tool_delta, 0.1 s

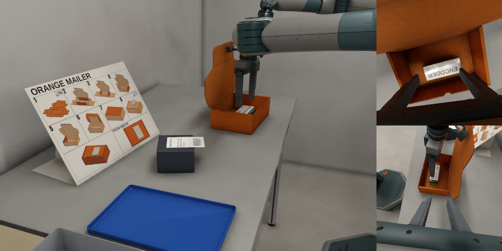R 297 271 1537, -28 82 -51, -89 -2 46, 42. L 224 416 1315, -1 100 0, 56 0 83, 109. Base. Camera 1292, 0 37 93, 100 1 0

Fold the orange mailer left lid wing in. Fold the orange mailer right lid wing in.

R500500500500500500500 L499482469500500524495 B500500500
